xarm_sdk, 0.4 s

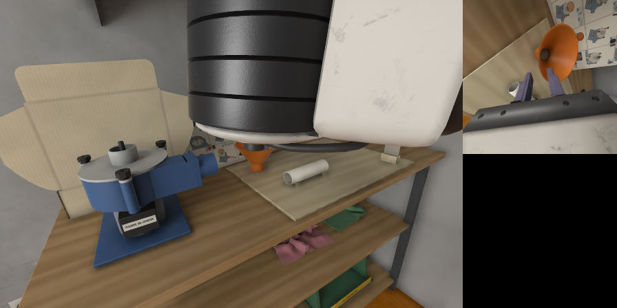R 871 -12 151, 55 -17 -82, 78 -23 58, 30. Base. Camera 359 353 362, 84 -41 -36, -46 -88 -9
arm.set_servo_cartesian([871.4, -11.9, 151.4, 144.8, 0.2, 73.2])
arm.set_gripper_position(229)
base.move(0.0, 0.0, 0.0)

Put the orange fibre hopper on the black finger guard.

arm.set_servo_cartesian([885.2, -18.3, 128.4, 144.8, 0.1, 73.2])
